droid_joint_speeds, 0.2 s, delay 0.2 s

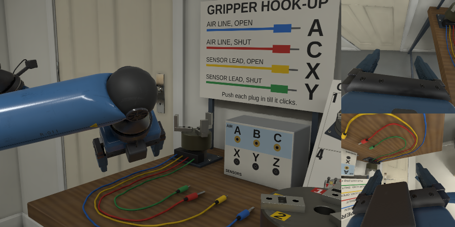R joints 39 -15 116 49 -95 85, 396 -255 987, 50 57 -65, -83 52 -19, 94. L joints 3 -13 115 8 -55 163, 518 210 987, 73 -8 -68, -18 -98 -8, 94. Torso joints 806. Base. Camera -84 -759 1209, 75 63 -20, 64 -77 -1

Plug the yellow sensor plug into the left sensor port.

[0.03, 0.03, -0.04, 0.01, -0.02, -0.02, 0.00, -0.05, 0.00, 0.00, -0.05, 0.00, 0.05, 0.00, 0.000, 0.000, 0.000, 0.00]
